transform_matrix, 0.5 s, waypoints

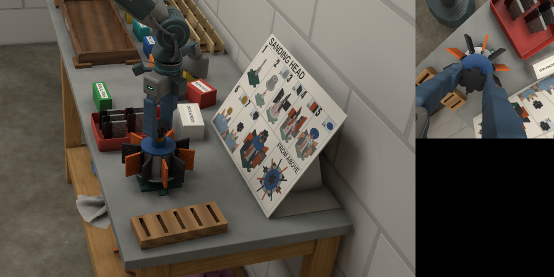R 668 -32 145, 0 1 -100, 81 59 0, 42. Camera 291 -1296 993, 30 78 -55, 95 -31 8
matrix: -0.589 0.808 -0.005 0.668 0.808 0.589 0.009 -0.032 0.010 0.001 -1.000 0.145; gripper: 0.042

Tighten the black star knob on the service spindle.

matrix: 0.511 0.860 0.004 0.669 0.860 -0.511 -0.001 -0.058 0.001 0.004 -1.000 0.146; gripper: 0.032
